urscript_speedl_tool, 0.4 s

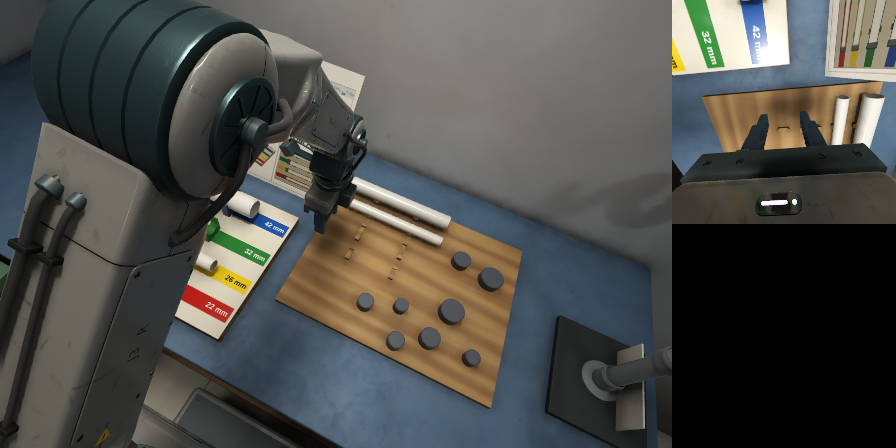R 36 595 406, 0 100 0, 43 0 90, 45. Base. Camera 1493, 8 83 55, 100 -9 0

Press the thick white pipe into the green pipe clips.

speedl(in_tool([-0.087, 0.208, 0.001, 0.00, 0.00, 0.00]), a=5)
rq_move(151)
set_base([0.000, 0.000, 0.000])
